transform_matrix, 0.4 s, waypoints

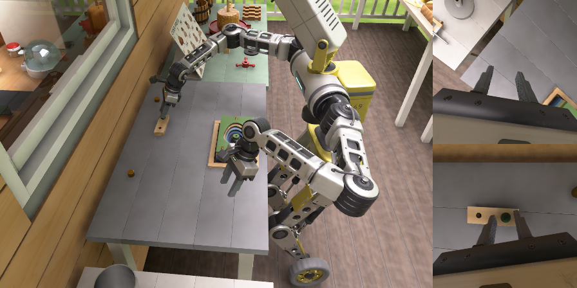R 617 -211 54, 41 3 -91, 8 -100 0, 35. L 397 332 170, 36 11 -93, 30 -95 0, 45. Base. Camera 480 1007 956, -5 -74 -67, -100 9 -2
right matrix: 0.908 0.079 0.411 0.617 0.073 -0.997 0.031 -0.211 0.412 0.002 -0.911 0.054; gripper: 0.035
left matrix: 0.883 0.300 0.361 0.397 0.278 -0.954 0.111 0.332 0.377 0.002 -0.926 0.170; gripper: 0.045
base: 0.000 0.000 0.000

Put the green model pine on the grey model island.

right matrix: 0.908 0.080 0.411 0.617 0.073 -0.997 0.031 -0.211 0.412 0.002 -0.911 0.037
left matrix: 0.883 0.300 0.361 0.396 0.278 -0.954 0.111 0.332 0.377 0.002 -0.926 0.170
